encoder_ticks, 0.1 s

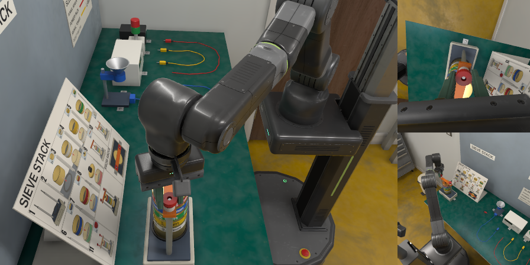R joints -55 53 40 0 87 127, 495 513 1064, 0 0 -100, 95 31 0, 28. Torso joints 476. Base. Camera 485 902 1602, -7 -73 -68, -100 3 6
1420,2646,2508,2047,3039,3493,28,476,0,0,2048

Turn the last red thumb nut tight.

1421,2647,2506,2049,3041,3810,0,476,0,0,2048
